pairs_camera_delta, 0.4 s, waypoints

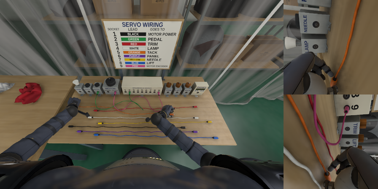R 228 151 737, 71 44 55, 11 -84 54, 10, tips 12 29 124, 15 65 126, 7 43 74, -10 41 66, -22 39 59. L -558 91 780, -70 33 64, -10 84 -54, 10, tips 13 -29 124, 15 -65 125, 7 -43 74, -10 -40 66, -22 -39 59. Base. Head 0 54. Camera 698, 0 -58 -81

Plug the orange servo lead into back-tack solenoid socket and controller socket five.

R: position x=+1 y=+1 z=+1 grip=-10 thumb thumb_x=+3 thumb_y=+8 thumb_z=+0 index index_x=+1 index_y=-10 index_z=+0 middle middle_x=+0 middle_y=+0 middle_z=+0 ring ring_x=+0 ring_y=+0 ring_z=-1 little little_x=+1 little_y=+0 little_z=+0 | L: position x=-1 y=+1 z=+1 rotation rx=-0.1 ry=+0.1 rz=+0.0 grip=-10 thumb thumb_x=+2 thumb_y=-8 thumb_z=+1 index index_x=+0 index_y=+8 index_z=+1 middle middle_x=+0 middle_y=+0 middle_z=+0 ring ring_x=+0 ring_y=+0 ring_z=+0 little little_x=+0 little_y=+0 little_z=+0
